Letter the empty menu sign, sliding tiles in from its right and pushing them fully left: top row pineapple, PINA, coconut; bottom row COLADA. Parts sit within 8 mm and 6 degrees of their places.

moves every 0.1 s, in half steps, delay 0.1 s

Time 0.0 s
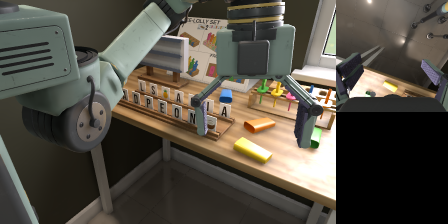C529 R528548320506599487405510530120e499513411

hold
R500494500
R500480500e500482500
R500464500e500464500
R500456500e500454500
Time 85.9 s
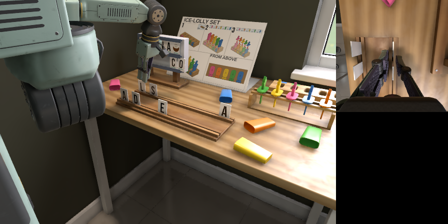C529 R475582477480597516559499580017e412514417

hold
hold
R498510502
R500522504
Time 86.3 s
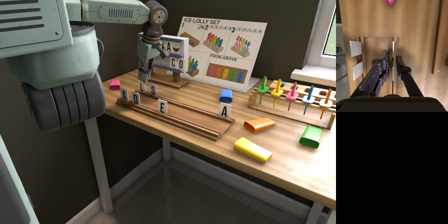C529 R475582477479597515559500580017e413514417

R502534504
R502536502
R500530500
R500520498
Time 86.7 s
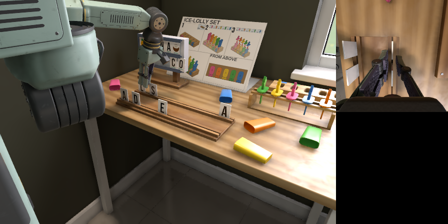C529 R475588477479597515559500581017e413517419

R500512498
R500504500
hold
hold
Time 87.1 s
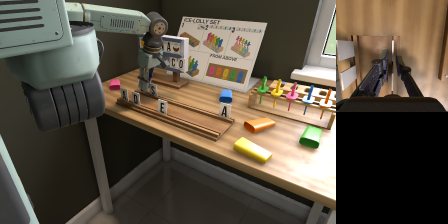C529 R475591477479597515559500581017e413518419

R500500500500500500483
hold
hold
hold
hold
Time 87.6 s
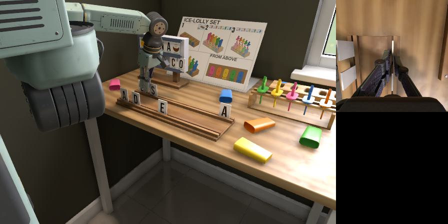C529 R475591477479597515559500581004e413518419

hold
hold
hold
R500490500
R500474500
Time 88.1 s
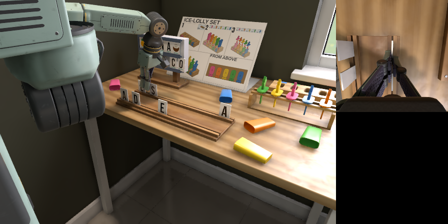C529 R475591477479597515559500581002e413518419

R502456502504500498500
R508442501509502493500
R525442506523508482500
R547458512541516466500e443506465
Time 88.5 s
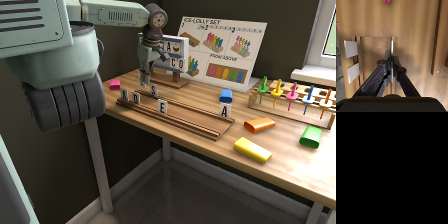C529 R476583477481597518560496580002e412514417

R570470516553522459500e439526467
R588470517553522461500
R605470513542518470500
R611474509523510486500
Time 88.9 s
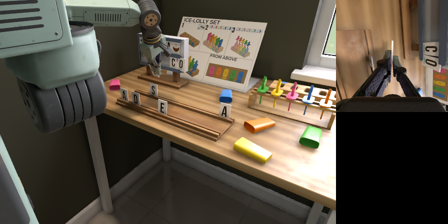C529 R489575480509586550564456563002e402517411

R615480511502502500500
R612490515483494511500
R600500518468488521500
R578508518458482530500
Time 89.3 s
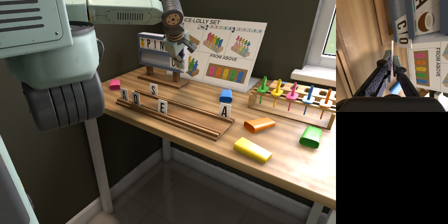C529 R513570483512584553564452560002e420515421

R562512519455478534500
R546514518458480532500
R530512520466482527500
R504506520481490516500
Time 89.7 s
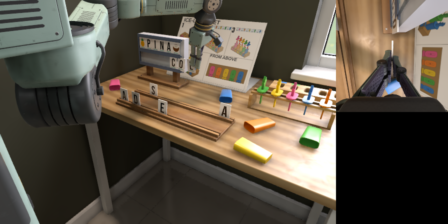C529 R527572487486596523561489579002e456516429

R484502519
R479500516
hold
hold
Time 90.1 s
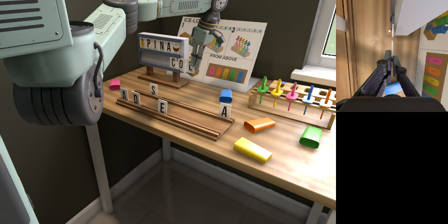C529 R526573491479597515558500582002e466518429

hold
hold
R498500502
R496500502
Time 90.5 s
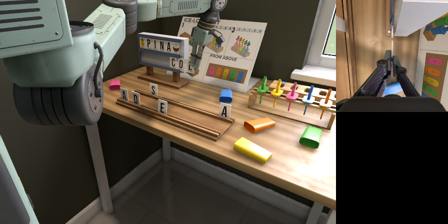C529 R526573491479597515558500582002e466518429

R492500505
R491500507
R491500509
R491500507
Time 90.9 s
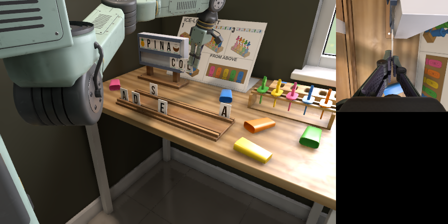C529 R525573492479597515557500582002e465518429

R491500507
R491498507
R491500507
R491500507
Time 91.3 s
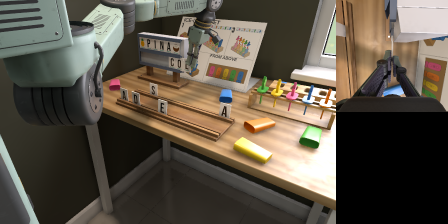C529 R523573493479597515557500582002e464518429

R491500507
R491500507
R491500507
R491500507
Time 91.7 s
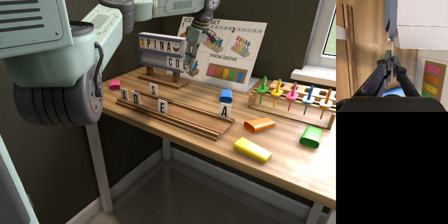C529 R521573495479597515557500582002e463518429

R491500507
R491500507
R491500507
R491500507
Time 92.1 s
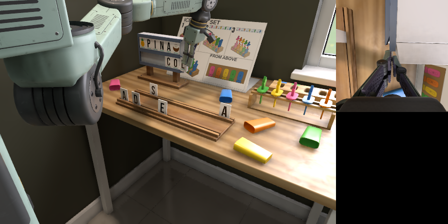C529 R519573496479597515558500582002e462519429

R491500507
R491500507
R493500507
hold
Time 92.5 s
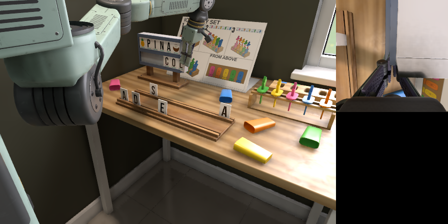C529 R517573498479597515557500582002e461519429

hold
R500500500500500500500
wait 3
R500500500500500500511
hold
hold
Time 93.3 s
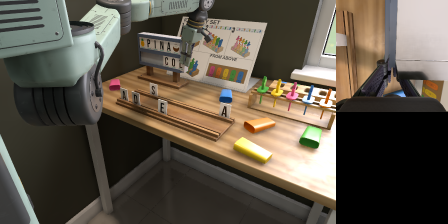C529 R517573498479597514558500582002e461519430

hold
hold
hold
R504500498
R515500491502498502500
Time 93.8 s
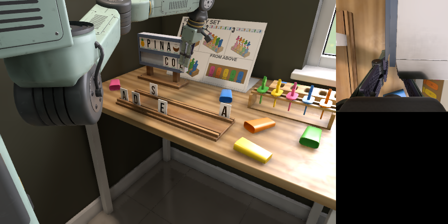C529 R517573498479597514558500582017e461519430

R528500478504500498500
R539500463509504487500
R536498455518506474500
R526496452527510462500
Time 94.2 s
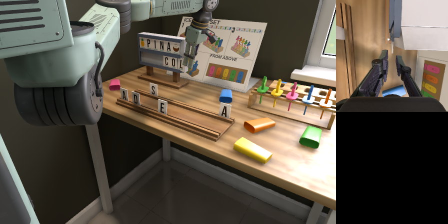C529 R522573493483597518558496581017e459518429

R516494453532512453500
R517496438534514449500
R525498418534514451500
R536504397527512462500e418520479
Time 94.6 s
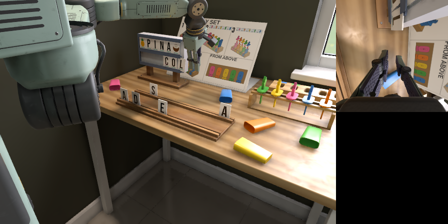C529 R526573483514591539557460572017e433516426

R541510388516508479500
R543516388504504496500
R543516388493502509500
R543510394482496522500
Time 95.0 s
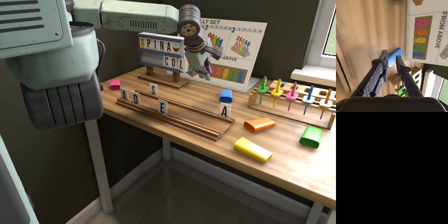C529 R535575460532581550553441561017e425518424

R545506394473492534500
R544500398468490545500
R542498400462488551500
R537502411464486551500
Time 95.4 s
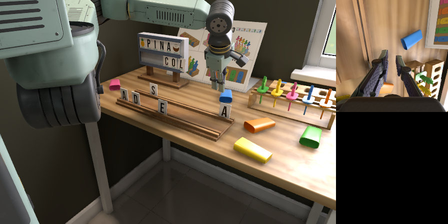C529 R543576438511592537560465572017e448511427

R530514429471488543500
R520526456482494528500
R508532481491498511500
R500526498
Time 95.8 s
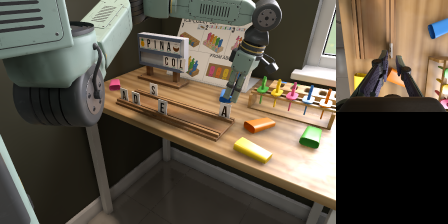C529 R550579422480597517560498580017e473512426

R498512500
R500502500500500500500
hold
hold
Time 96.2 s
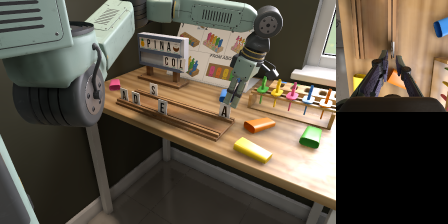C529 R550582422479597515559500581017e474514426

R502506502
R502516502
R502528500
R500536498
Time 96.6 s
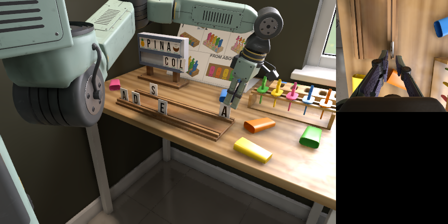C529 R550584422479597515559500581017e474514426

R498534496
R498526496
R498514498
hold
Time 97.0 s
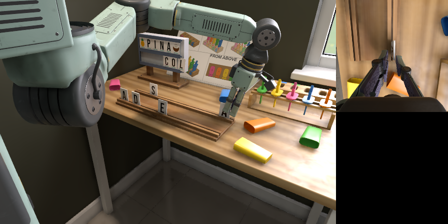C529 R550590422479597515559500581017e475517427

R500500500
hold
R500500500500500500483
hold
hold
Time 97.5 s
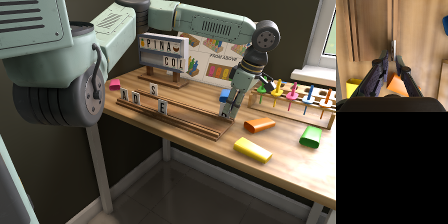C529 R550591422479597515559500581014e475518427

hold
hold
R500490500
R500472500
